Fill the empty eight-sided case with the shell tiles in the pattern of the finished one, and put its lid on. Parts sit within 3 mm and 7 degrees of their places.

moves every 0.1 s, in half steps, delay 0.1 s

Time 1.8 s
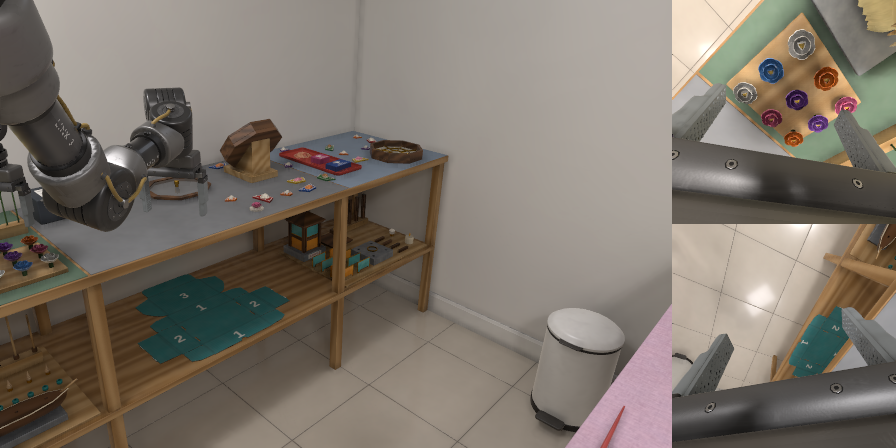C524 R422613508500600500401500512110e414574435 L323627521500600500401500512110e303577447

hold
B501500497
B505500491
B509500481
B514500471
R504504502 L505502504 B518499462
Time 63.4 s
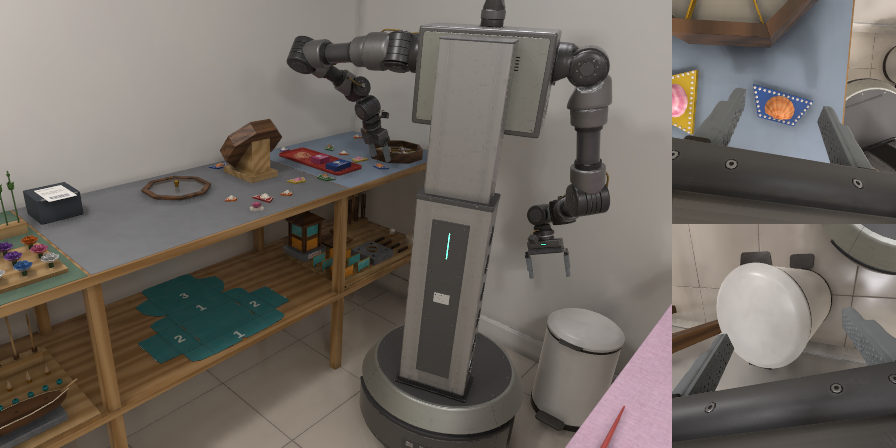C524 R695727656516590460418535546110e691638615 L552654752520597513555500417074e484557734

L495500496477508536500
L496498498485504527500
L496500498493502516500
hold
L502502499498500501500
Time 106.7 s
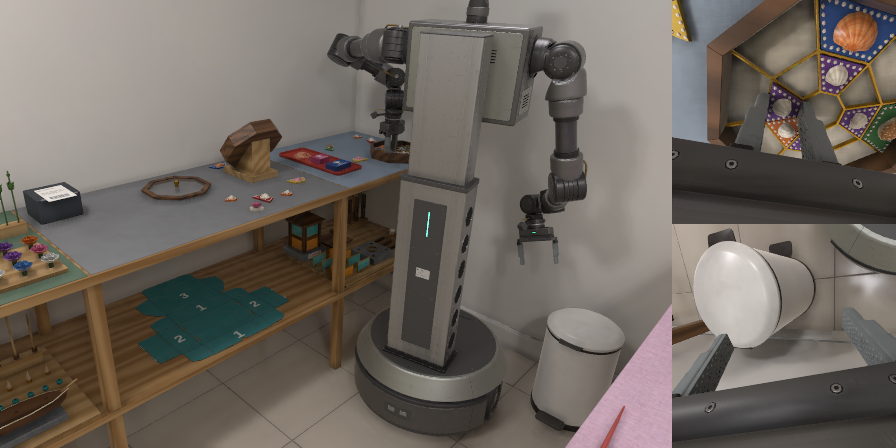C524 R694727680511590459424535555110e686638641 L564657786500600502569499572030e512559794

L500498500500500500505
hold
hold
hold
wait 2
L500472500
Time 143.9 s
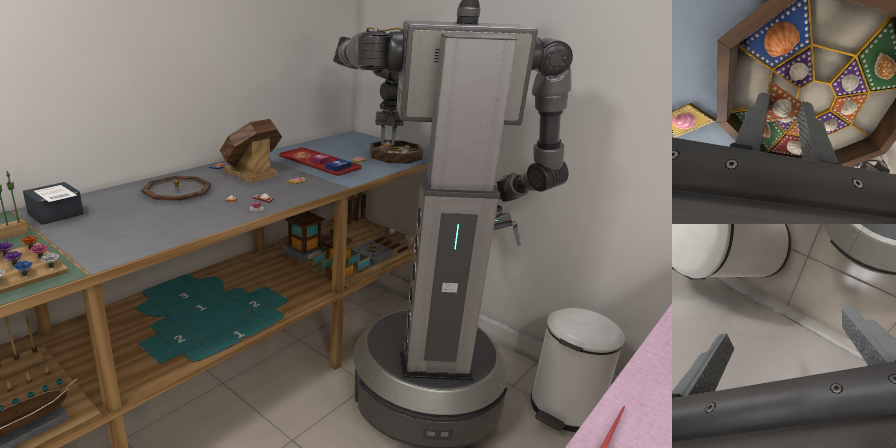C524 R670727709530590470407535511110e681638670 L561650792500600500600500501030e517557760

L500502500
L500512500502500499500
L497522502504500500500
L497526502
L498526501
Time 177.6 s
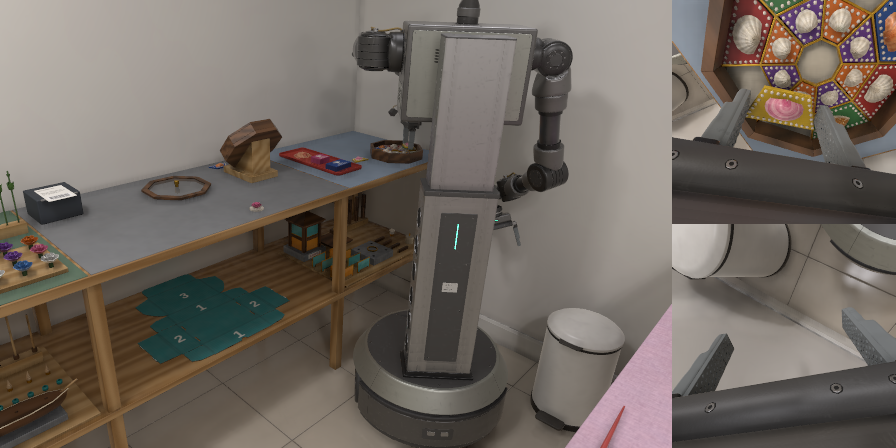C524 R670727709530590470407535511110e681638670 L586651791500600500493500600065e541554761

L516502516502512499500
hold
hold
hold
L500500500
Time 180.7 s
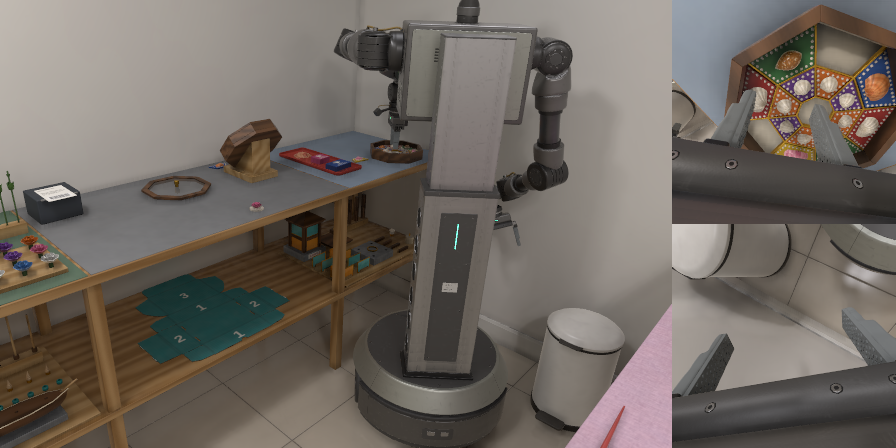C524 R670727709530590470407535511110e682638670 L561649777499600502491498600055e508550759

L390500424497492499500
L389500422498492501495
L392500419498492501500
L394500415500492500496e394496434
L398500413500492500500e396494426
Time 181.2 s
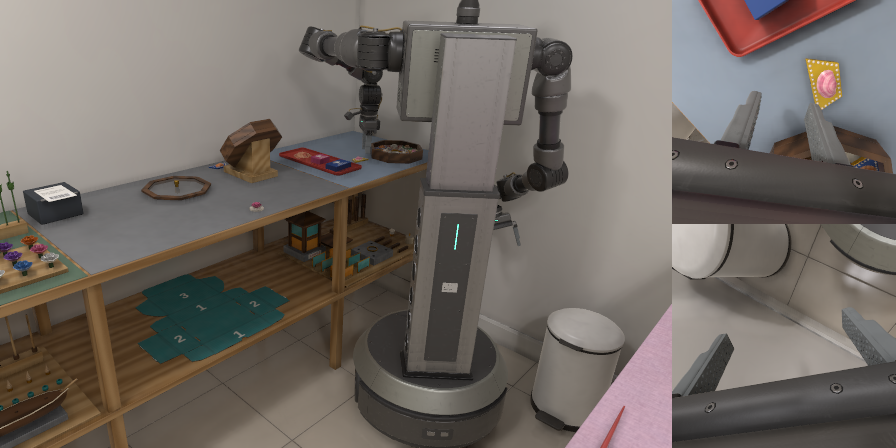C524 R670727709530590470407535511110e682638670 L529649754499600501483499598041e478549744

L400500412497492499500
L402500408497492499500
L405500405500492500500
L408500403500492500500
L412500401498492501500
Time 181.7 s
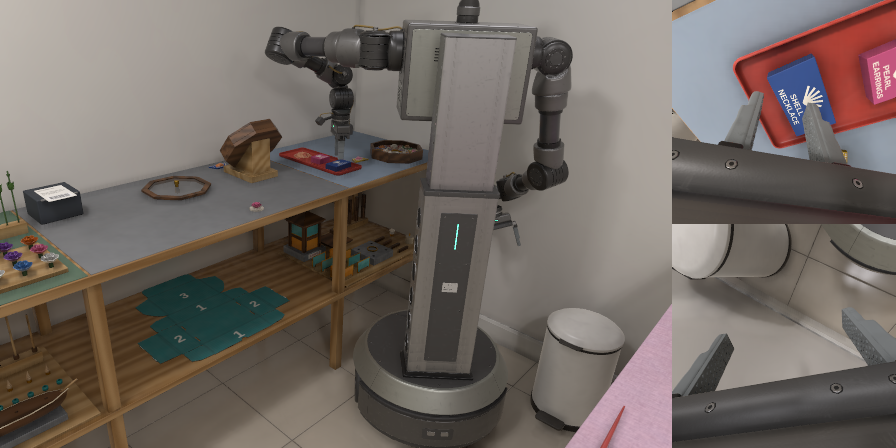C524 R670727709530590470407535511110e682637671 L505649732499600501476499597041e452550716

L415500399498492501500
L416500396500490500500
L418500395500490500500
L421500393500492500500
L423500389500492500500
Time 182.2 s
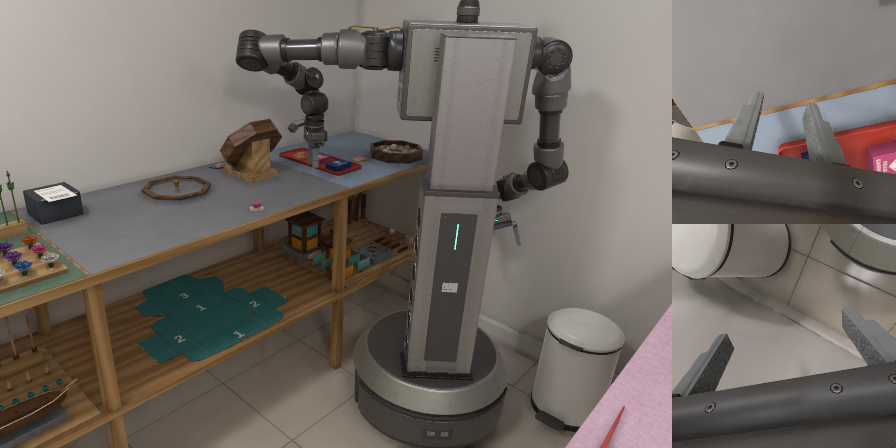C524 R670727709530590470407535511110e682637671 L481649702500600500468500595041e438549670

L427500387500492500500
L430498385500492500500e535478315
L432498384498492501500e551480331
L436500382498492501500e566480345
L440502382500492500500
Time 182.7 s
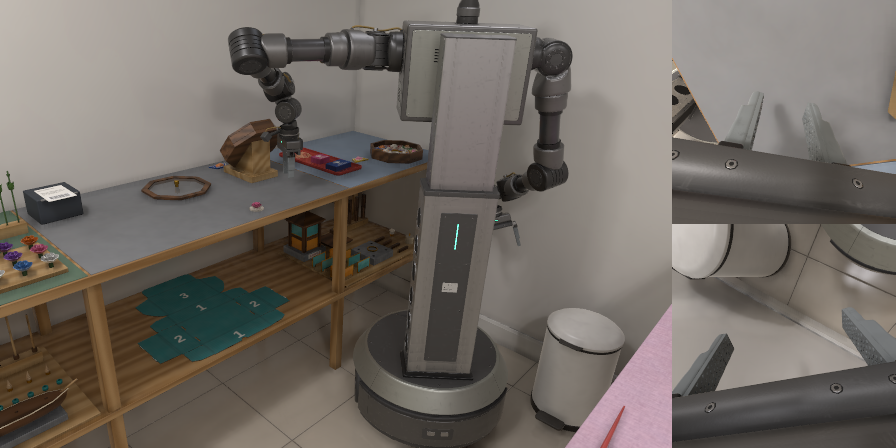C524 R670727709530590470407535511110e682637670 L462649671500600500461500592041e449543623

L444510380500492500500
L445518382500492500500e568490409
L453524393500492500500e557496431
L463522411500494500500e531484466
L473514432498496501500e516478484
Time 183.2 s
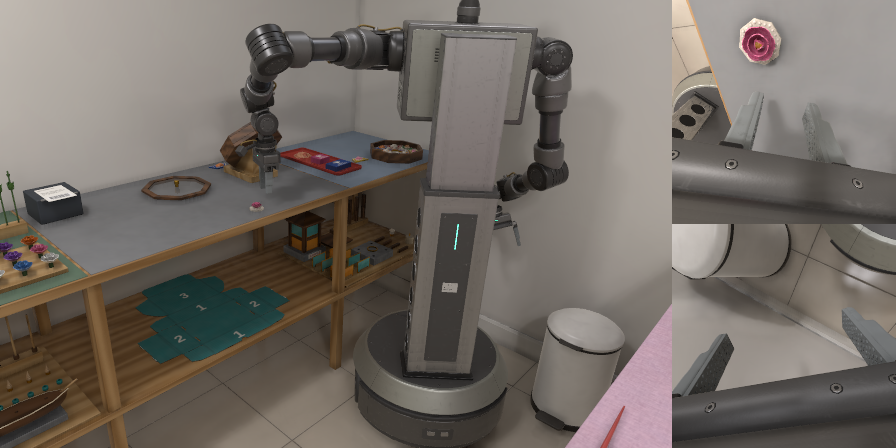C524 R670727709530590470407535511110e681638670 L449654642501600501454500589041e464539602

L482506455e512490489
L491502480e506498494
Le500496500
hold
L501500502500498500500
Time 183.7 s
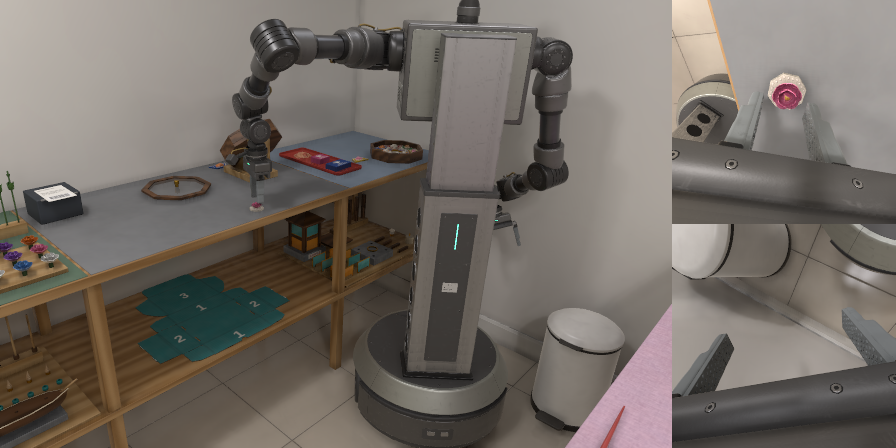C524 R670727708530590470407535511110e682637671 L447655636500600500454500589041e465537601

hold
hold
L496512500501502502500
L494526501501504502500
L495528503
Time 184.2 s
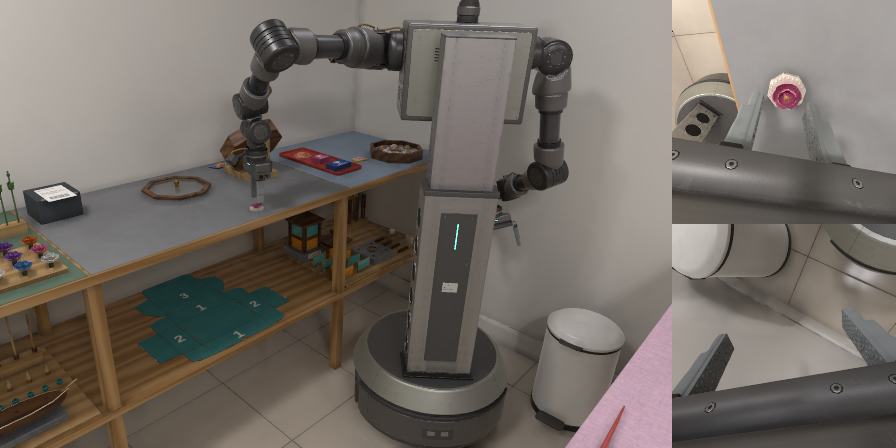C524 R670727709530590470407535511110e682637671 L447656636500600500454500589041e465540601

L498520501500500500497
L500512500
L500506500
L500504500500500500497
hold
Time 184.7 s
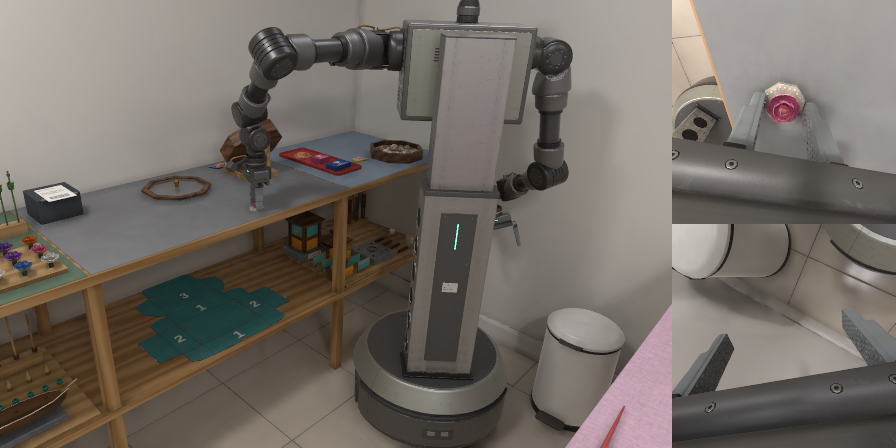C524 R670727709530590470407535511110e682637671 L446661636499600500454499589035e464543601

L500500500500500500497
hold
L502498499500500500497
hold
L500500500500500500497
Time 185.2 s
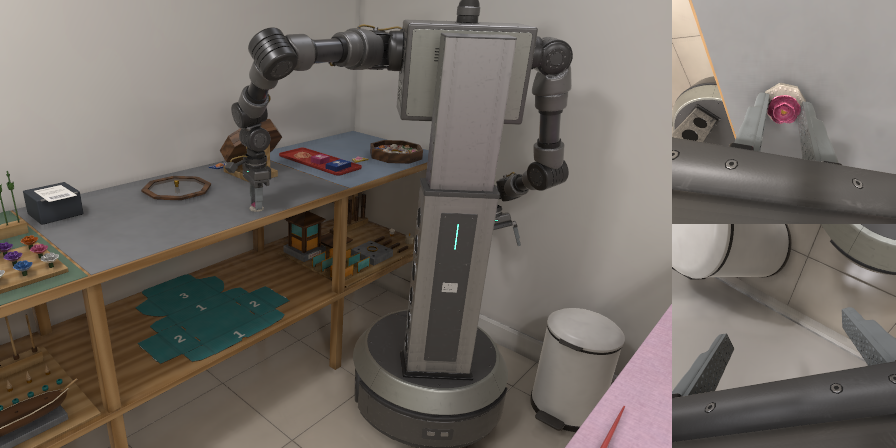C524 R670727709530590470407535511110e682637671 L446661636500600500454500589030e464542601

hold
L500500500500500500497
L501494502500500500497
L505468509500500500497
L509440520
L528438553500498500497
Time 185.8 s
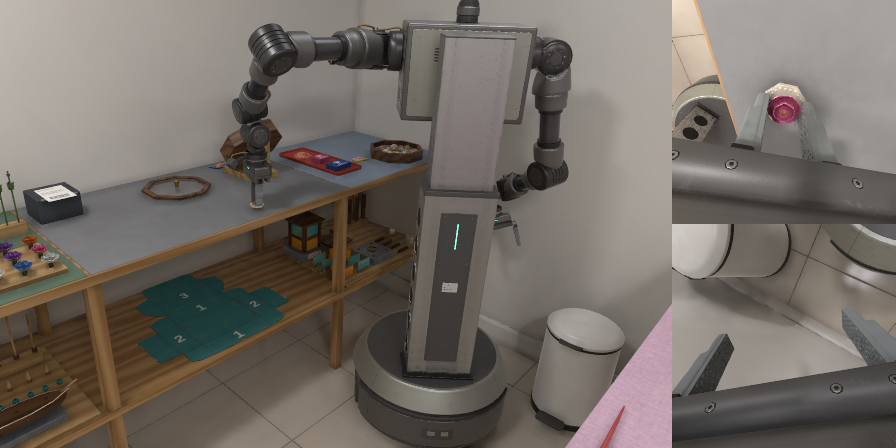C524 R670727709530590470407535511110e682637671 L447652639499600500454500589030e464537602

L543452588500496500500e471480535
L555474609499496498500e449502561
L560492618499494498500e433520589
L564500620500494500500e428528608
L565500619500494500500e430532625
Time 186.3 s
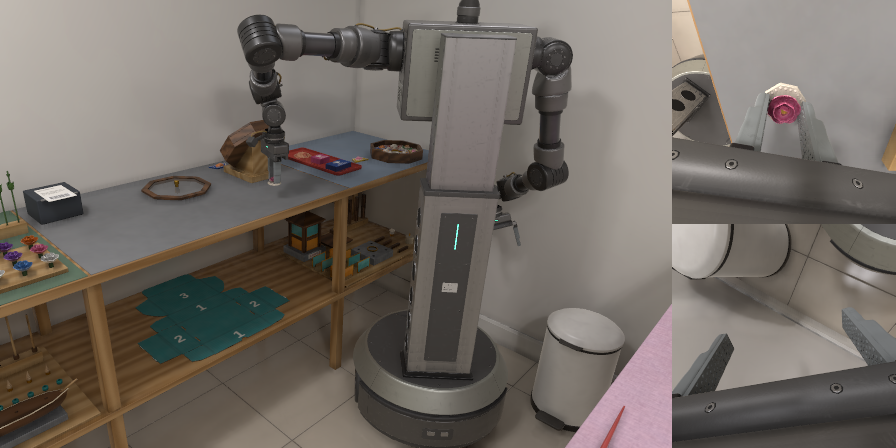C524 R670727709530590470407535511110e682638670 L461648666499600500450500587030e451538620

L569500617500494500500e436534647
L571500616500492500500e446538664
L574500614499492498500
L575500612501494497500
L577500611502494499500
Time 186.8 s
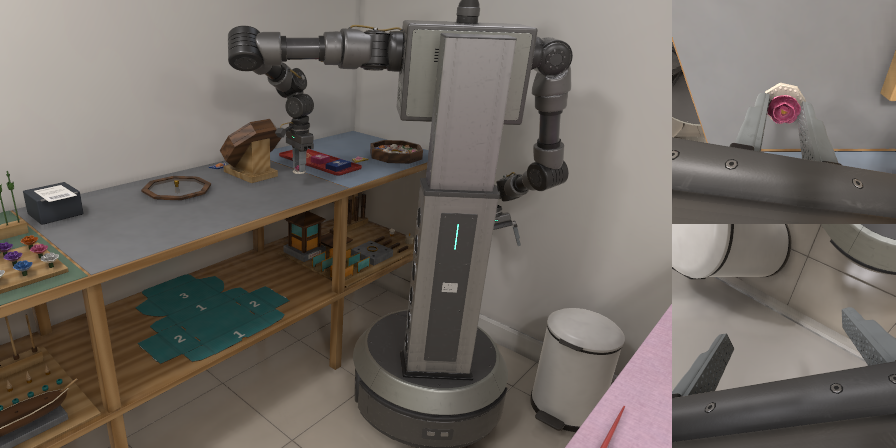C524 R670727709530590470407535511110e682638670 L480648697500600500445500584030e438547664

L581500610500492500500
L582500608500492500500
L582500608500494500500e553518667
L585498606500494500500e564506657
L587498605500494500500
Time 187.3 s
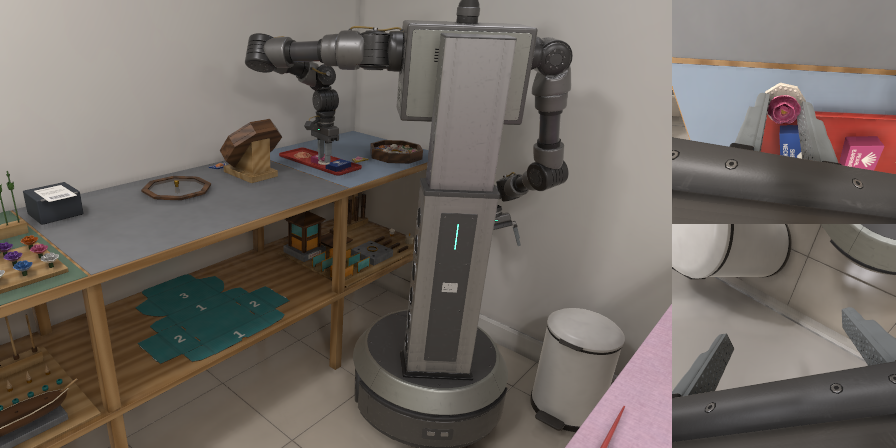C524 R670727709530590470407535511110e682638670 L501648726500600500440500580030e449553710

L589500601500494500500
L588500599500494500500
L590500598500494500500
L595498598502494499500
L595498595502494499500e599490582
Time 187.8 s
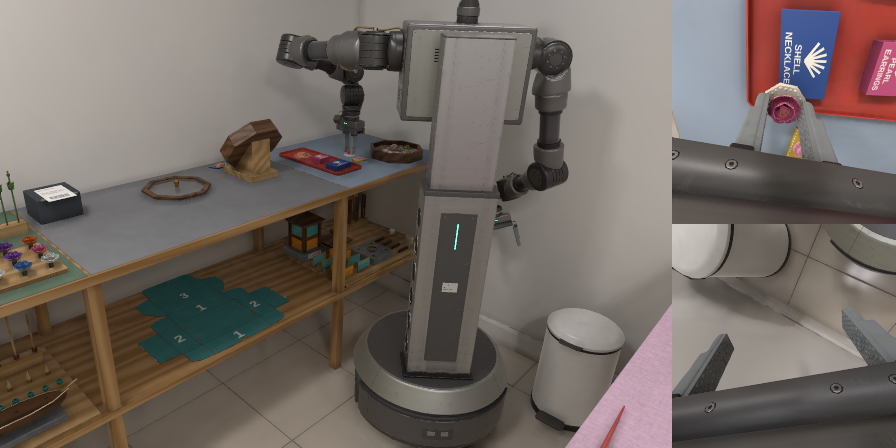C524 R670727709530590470407535511110e682638670 L525648753500600500436500577030e472555739

L596500593500494500500e606474578
L598500592500492500500e609482567
L600500591502492499500e609498555
L600502588502494499500
L598504584502494499500
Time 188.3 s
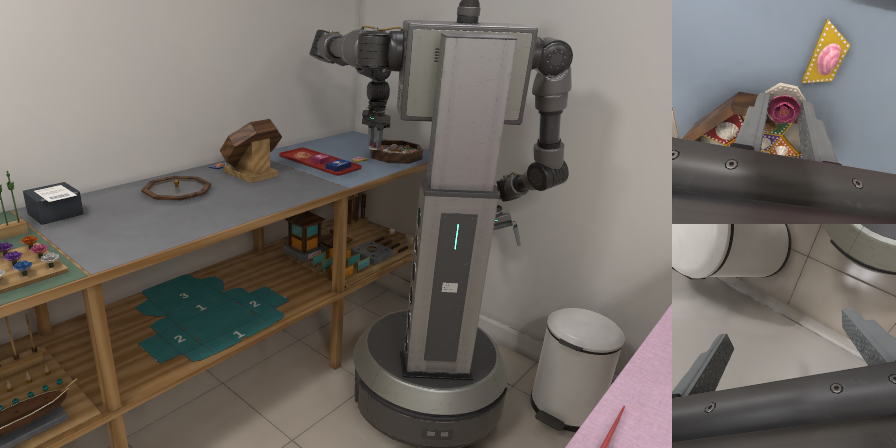C524 R670727709530590470407535511110e682638670 L552648777500600500431500572030e502552756

L591506575
L579506563500496500500
L558504545
L537502529503498501500
L515500514
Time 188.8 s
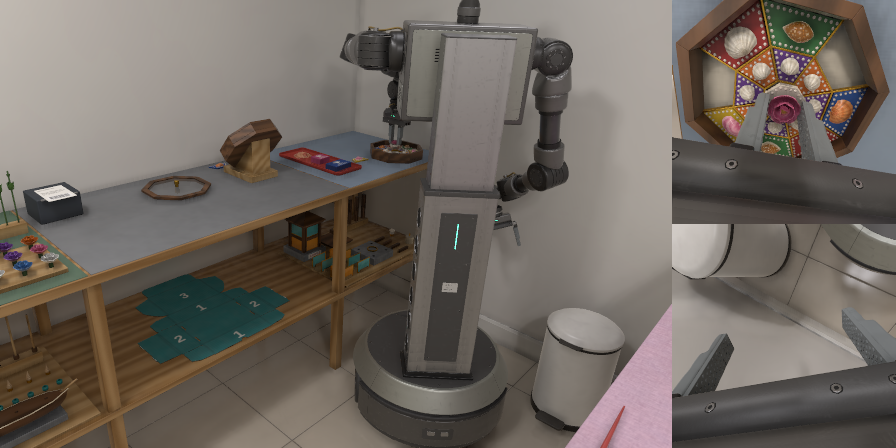C524 R670727709530590470407535511110e682638670 L570649792500600499428500570030e525555761

L503500505
hold
hold
L498510497
L497522495502500499500
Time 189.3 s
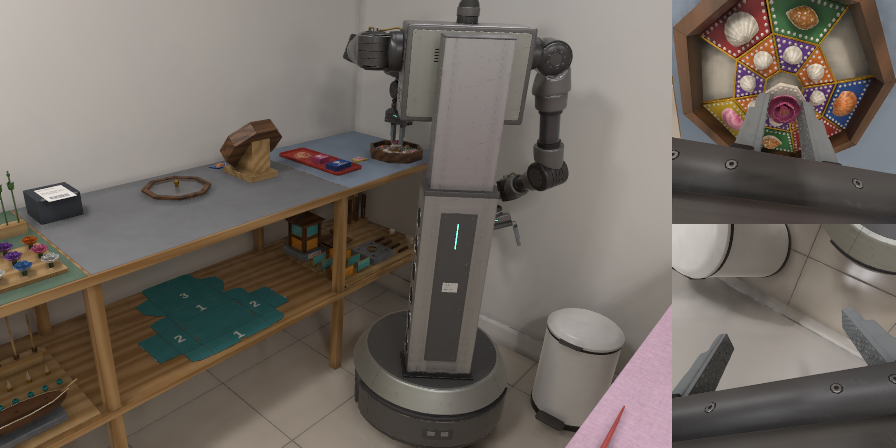C524 R670727709530590470407535511110e682638670 L571650793500600500428499570030e526555761

L498528497
L499528498
L500524500
L500518500
L500510500
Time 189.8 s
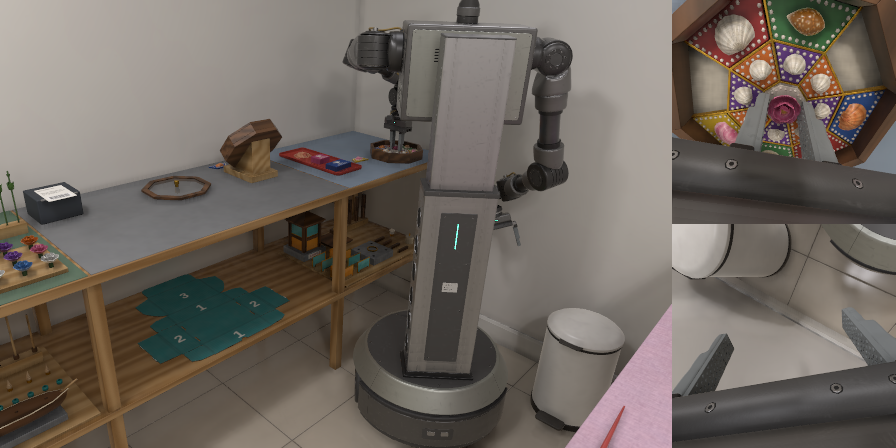C524 R670727709530590470407535511110e682638670 L571656792500600501428499570030e526560761

L499504498
hold
hold
L500500500500498500506
hold
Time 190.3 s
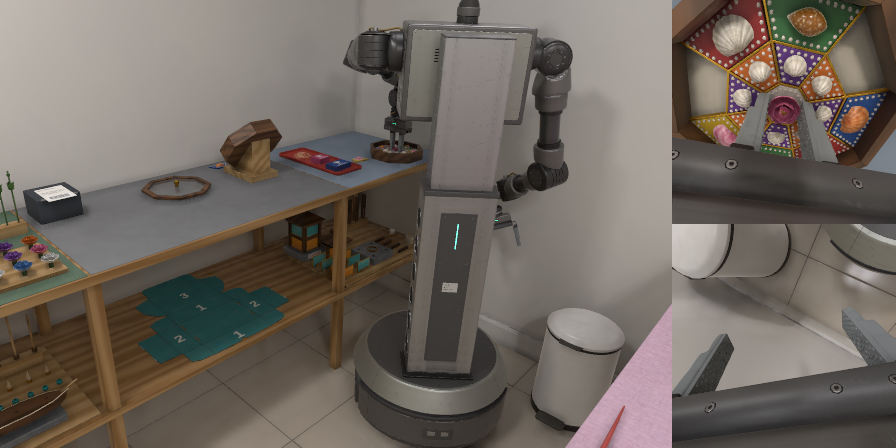C524 R670727709530590470407535511110e682638670 L571657792500600501428499569031e526560760

hold
L500498500
hold
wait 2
L500472500e498474504
L496450500500500500538
